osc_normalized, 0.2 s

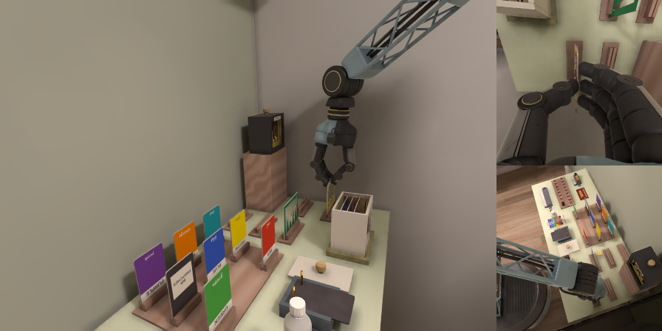R 688 -191 122, 9 1 -100, 99 14 9, 0, tips 0 -12 176, 30 6 177, 0 9 179, -30 8 177. Base. Camera 413 571 386, 59 -76 -27, -80 -60 -6

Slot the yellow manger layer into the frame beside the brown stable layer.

[-0.009, 0.006, 0.164, 0.000, 0.000, 0.000, 1.00, 0.000, 0.000, 0.000, 0.000, 0.000, 0.000, 0.000, 0.000, 0.000, 0.000, 0.000, 0.000, 0.000, 0.000, 0.000]
